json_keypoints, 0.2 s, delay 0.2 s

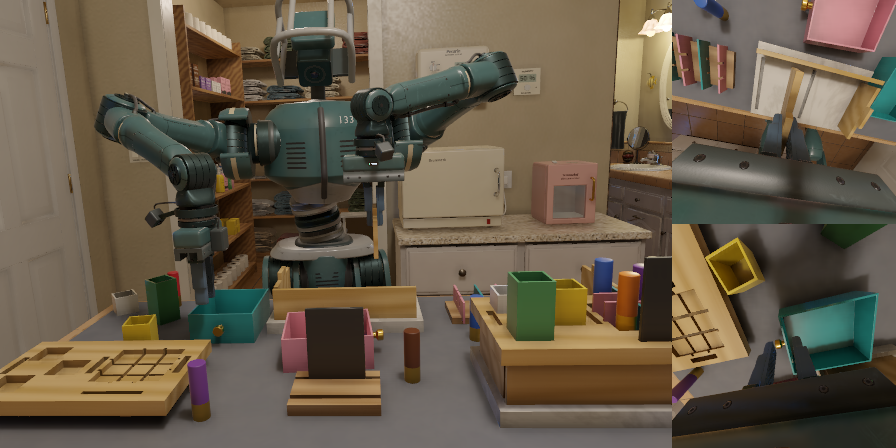R 514 -231 100, 0 1 -100, -99 15 0, 24. L 428 79 198, -3 1 -100, -14 -99 0, 7. Base. Camera 1341 -57 365, -98 7 -18, 8 100 -4
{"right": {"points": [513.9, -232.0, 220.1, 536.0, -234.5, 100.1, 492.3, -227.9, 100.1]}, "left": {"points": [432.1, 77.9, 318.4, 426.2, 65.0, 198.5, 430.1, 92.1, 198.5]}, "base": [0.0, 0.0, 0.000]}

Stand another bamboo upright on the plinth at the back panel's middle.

{"right": {"points": [513.8, -232.1, 220.1, 535.8, -234.5, 100.1, 492.2, -227.9, 100.1]}, "left": {"points": [423.7, 24.4, 265.0, 417.1, 14.2, 145.2, 420.0, 34.3, 145.0]}, "base": [0.0, 0.1, 0.000]}
